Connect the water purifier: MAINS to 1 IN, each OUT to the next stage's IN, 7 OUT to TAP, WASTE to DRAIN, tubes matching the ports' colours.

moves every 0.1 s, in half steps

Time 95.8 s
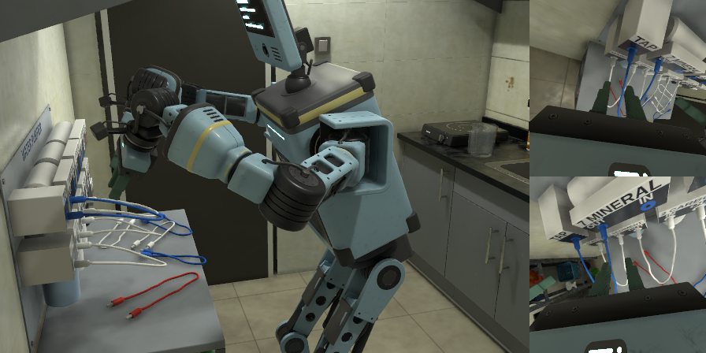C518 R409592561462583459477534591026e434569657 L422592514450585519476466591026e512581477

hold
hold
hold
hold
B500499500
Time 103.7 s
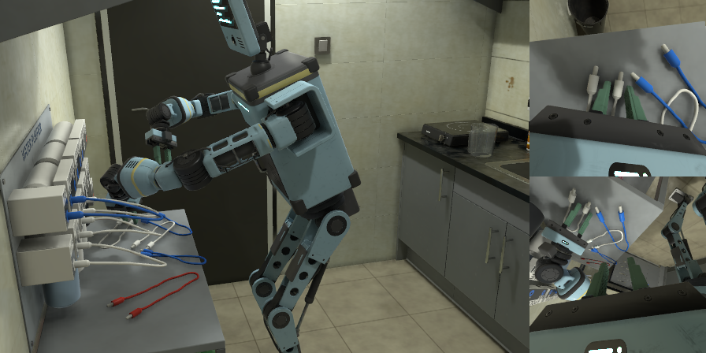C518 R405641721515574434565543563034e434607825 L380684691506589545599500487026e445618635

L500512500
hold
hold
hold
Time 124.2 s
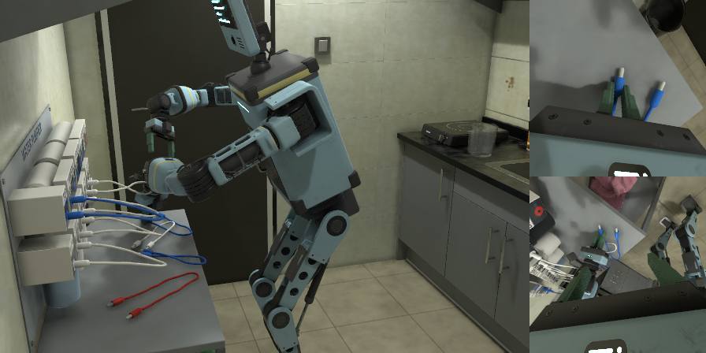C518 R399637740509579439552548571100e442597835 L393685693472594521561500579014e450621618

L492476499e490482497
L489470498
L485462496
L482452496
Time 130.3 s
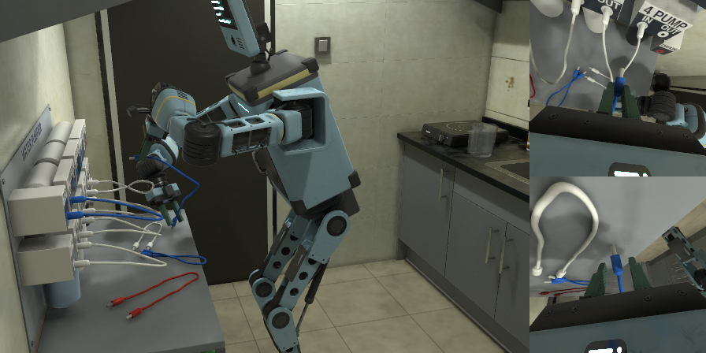C518 R421678677542580458564506576038e415624775 L401616658457590502475486596014e458586590

hold
hold
hold
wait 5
R500498500
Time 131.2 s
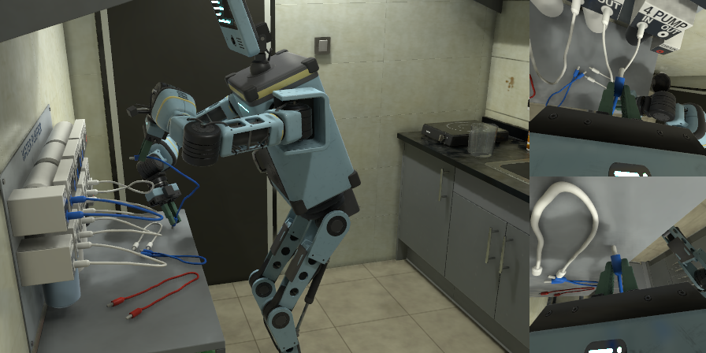C518 R421678677542580458564506576014e415624775 L401616658457590502475486596014e458586590

R500492500
R500480500501500502500 L500498497
R500458497503496508500e485468496 L505492486503500500500
R500434493506488515500 L508484471507500502500
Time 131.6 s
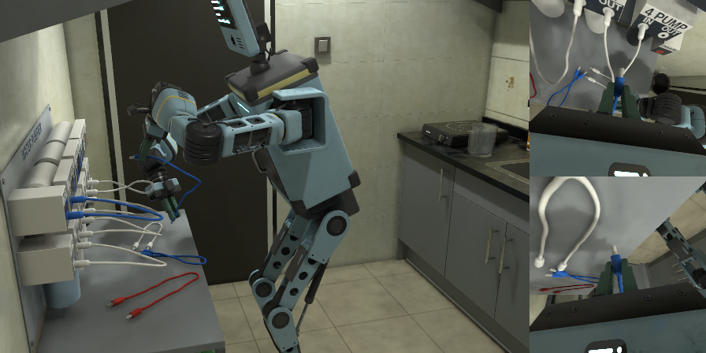C518 R421672677540583460562508578014e413621775 L402615656456590503475485596014e459586589

R498412484509480528500 L513472448510500503500
R498398477513472540500 L518464427512500503500
R488388471513468550500 L514458415516500505500
R479386466511464554500e478392431 L502462413516500505500
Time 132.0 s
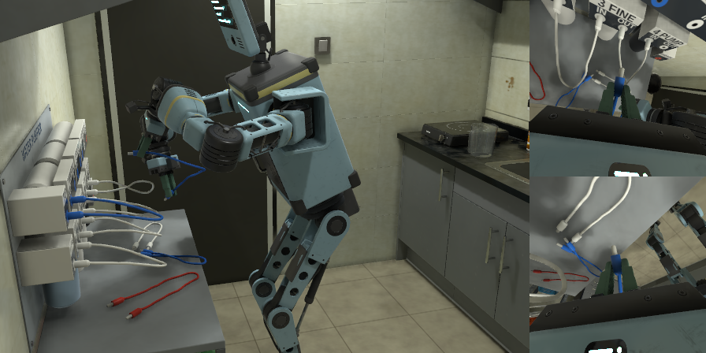C518 R419649672518595474540517590014e407604765 L405607640453588512476474594014e472586577

R466386461505462556500e488392437 L474474425514500505500
R456386455500462557500e496400445 L444488439512500503500
R451388452495464556500e503412458 L420506457510500503500e489508506
R448386447489464556500e507420470 L410516470e470506520
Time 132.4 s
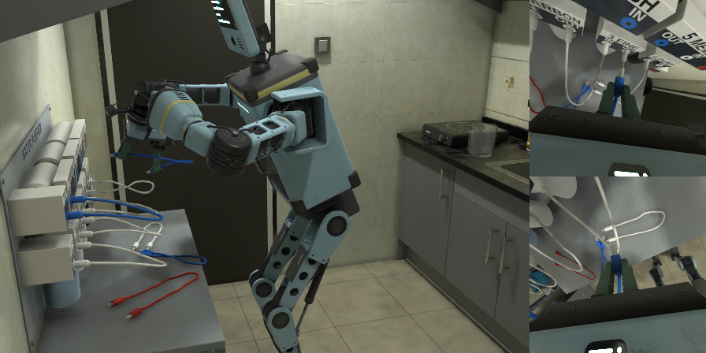C518 R410624662483595473504528596014e406582753 L392606628452585520477466591014e477587574

R446388445486468551500e510432480 L419516478e464504525
R444398449487474542500e509450486 L436514485
R434422452489480528500e508468484 L458510491
R422452456492488516500e507484482 L478506494
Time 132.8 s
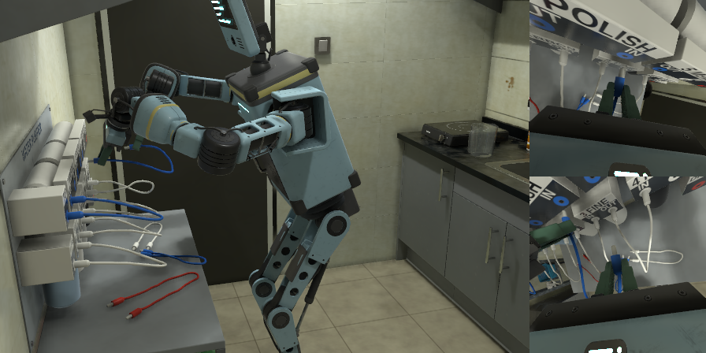C518 R396605651465585461479533592014e408570749 L380609625451585519477466591014e470588579

R410486463494494509500e504504479 L490502497
R404512469e504518475
R413522478e504520472
R432522483
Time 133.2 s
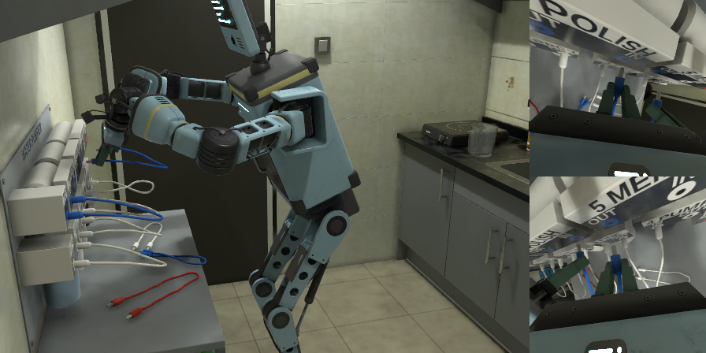C518 R377606645463583459476534591014e409572743 L379609625451585519477466591014e470588579

R457514490
R476510495
R490504497
hold
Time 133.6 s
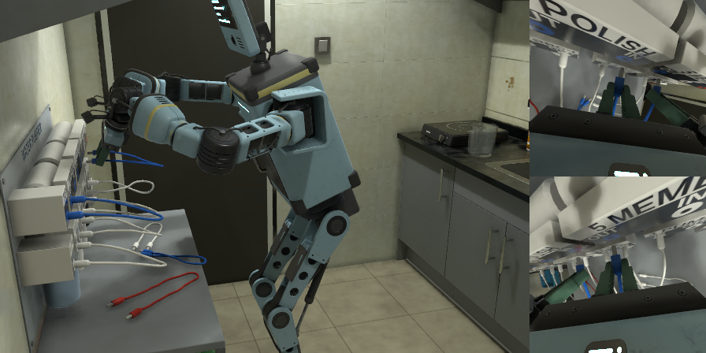C518 R373608643463583459476534591014e410574741 L379609625451585519477466591014e470588579

hold
hold
R494502499 L494500499
R488504497 L488500497
R482504493500502503500 L482500496
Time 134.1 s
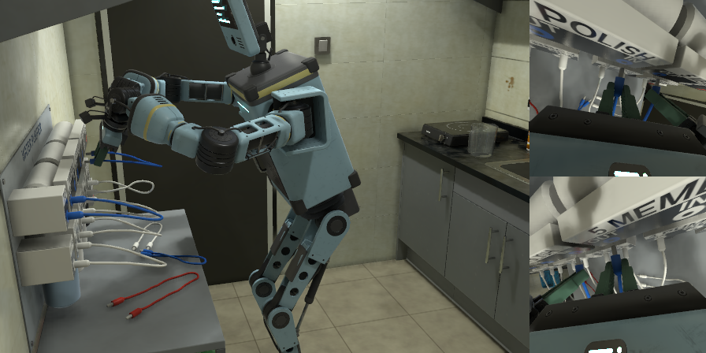C518 R371608643463583459476534591014e410575740 L377609624451585519476466591014e469588580

R480502493 L480498497
R484502495 L483498498
R489500496 L488500497
R490502497
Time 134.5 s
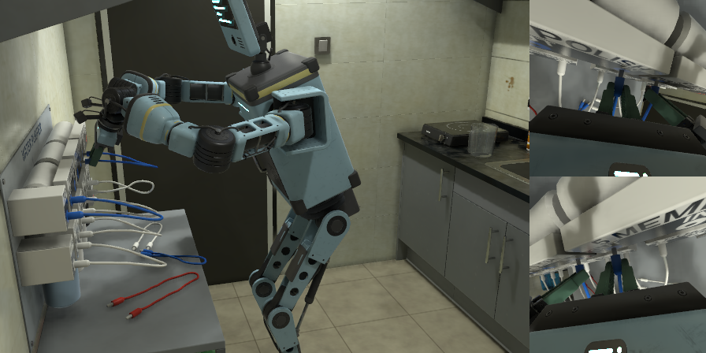C518 R369608642462583459477534591014e411575738 L374609624451585519476466591014e467588581

L496500498
hold
hold
R490502497 L492500499
R485502496498500501500 L486500495
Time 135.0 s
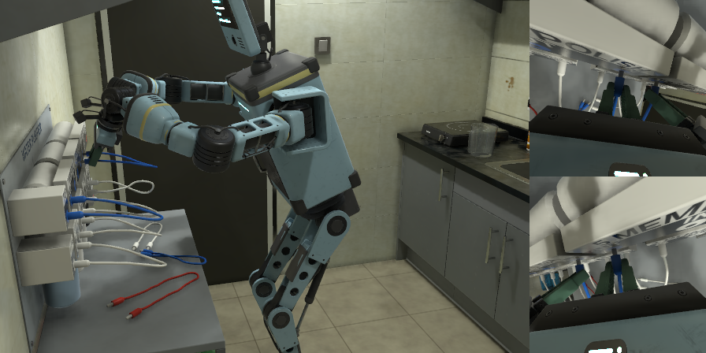C518 R368608642462583459477534591014e411575737 L374609624452585519476466591014e466588582

R475504494 L480500493500498503500
R468504491498502504500 L472502493499498506500
R467504492 L468502491
R460504490499502506500 L464502489499500506500
